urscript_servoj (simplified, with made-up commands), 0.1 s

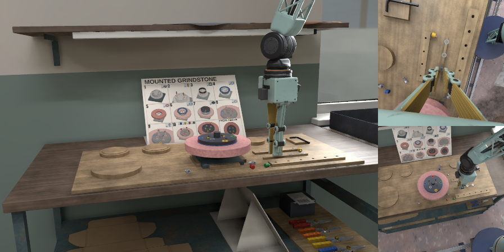R joints -32 30 125 -1 25 121, 545 317 49, 0 0 -100, -100 -3 0, 15. Torso joints 25. Base. Camera -508 852 381, 95 -21 -21, -23 -97 -3
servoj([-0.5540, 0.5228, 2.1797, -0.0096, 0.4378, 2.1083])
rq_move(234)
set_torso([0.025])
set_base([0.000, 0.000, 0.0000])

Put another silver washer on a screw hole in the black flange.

servoj([-0.5863, 0.4888, 2.1323, -0.0077, 0.5183, 1.9204])
rq_move(242)
set_base([0.000, 0.000, -0.0002])
